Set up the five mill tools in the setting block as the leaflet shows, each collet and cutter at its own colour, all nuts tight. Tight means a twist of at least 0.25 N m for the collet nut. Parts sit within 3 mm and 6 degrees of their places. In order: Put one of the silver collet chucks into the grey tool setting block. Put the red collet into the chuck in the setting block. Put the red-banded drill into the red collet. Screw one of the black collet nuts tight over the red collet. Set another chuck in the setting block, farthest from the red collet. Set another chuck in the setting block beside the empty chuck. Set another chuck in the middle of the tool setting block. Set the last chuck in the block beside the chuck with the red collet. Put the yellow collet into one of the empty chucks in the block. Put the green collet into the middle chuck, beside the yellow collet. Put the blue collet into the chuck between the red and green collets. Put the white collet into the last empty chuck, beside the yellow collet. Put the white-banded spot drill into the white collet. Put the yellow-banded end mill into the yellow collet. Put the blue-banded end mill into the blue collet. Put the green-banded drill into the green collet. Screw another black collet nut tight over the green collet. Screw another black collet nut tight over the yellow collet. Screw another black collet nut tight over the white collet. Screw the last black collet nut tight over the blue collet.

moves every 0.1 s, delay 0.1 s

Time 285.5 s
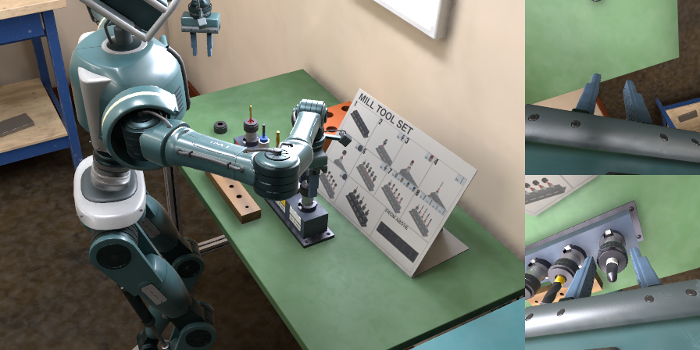C538 R532764582500600500543500410050e511698511 L459747726500600499400500509034e386710731

R500501500500446500500
R500500500500446500500e500496500
R500499500500446500500
R500500500500445500500
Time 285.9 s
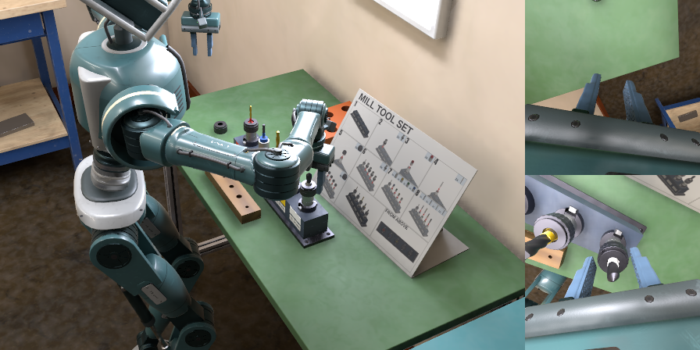C538 R532764582500600500595500470050e511698511 L459747726500600500400500509034e386710731

R500501500500445500500
R500500500500445500500
R500500500500445500500
R500500500500446500500e500497500
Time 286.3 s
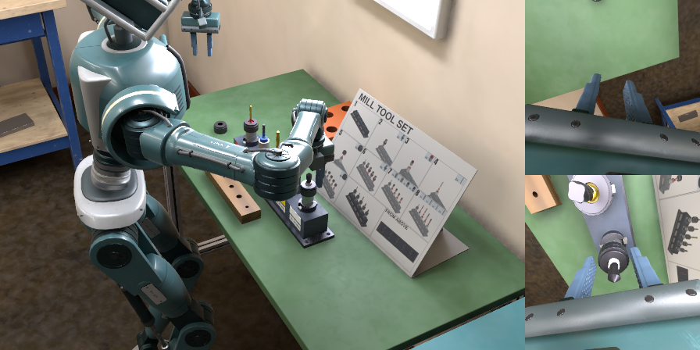C538 R532764582500600500587500550050e511698511 L459747726500600500400500509034e386710731

R501500500500445500500
R500500500500445500500
R500500500500446500500
R500500500500445500500
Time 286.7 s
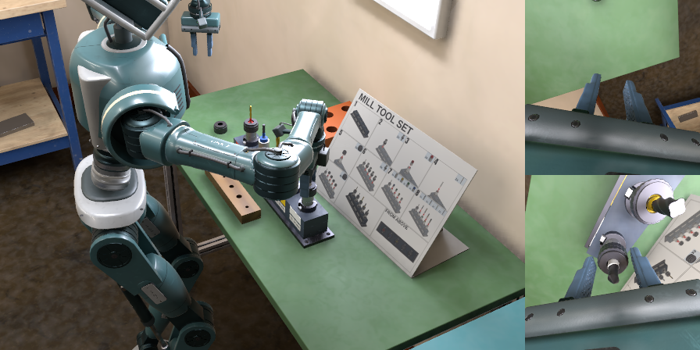C538 R532764582500600500522500597050e511698511 L459747726500600500400500509034e386709731

R500500500500445500500e500498500
R500500500500447500500
R500499500500455500500
R500500500499468500480
